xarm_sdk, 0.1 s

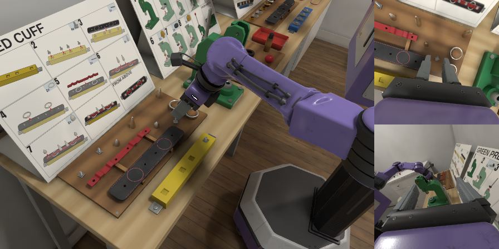R 563 -84 276, 2 100 -7, 98 -3 -22, 94. L 504 340 68, 45 1 -89, 1 -100 0, 30. Camera 303 858 574, 23 -67 -71, -91 -41 10
right.set_servo_cartesian([563.0, -83.7, 275.8, -108.1, -76.9, 16.6])
right.set_gripper_position(850)
left.set_servo_cartesian([503.6, 339.8, 67.8, -179.7, -26.8, 0.7])
left.set_gripper_position(274)

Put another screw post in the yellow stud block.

right.set_servo_cartesian([562.9, -83.7, 275.9, -108.1, -76.9, 16.6])
left.set_servo_cartesian([513.8, 335.6, 53.5, -179.8, -27.9, -4.8])
